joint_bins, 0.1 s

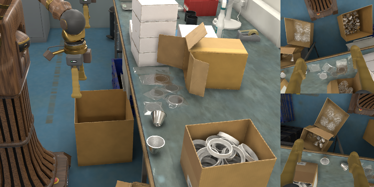R joints 153 1 -46 91 21 -66 -43, 408 -487 316, 3 -5 -100, 13 99 -4, 100. L joints 156 -8 36 81 -9 -75 38, 430 0 349, 0 0 -100, 0 100 0, 100. Torso joints 325. Camera 463 -1392 870, 13 83 -54, 99 -13 4

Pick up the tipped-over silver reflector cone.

124 130 135 127 127 139 146 255 128 128 128 128 128 128 128 255 128
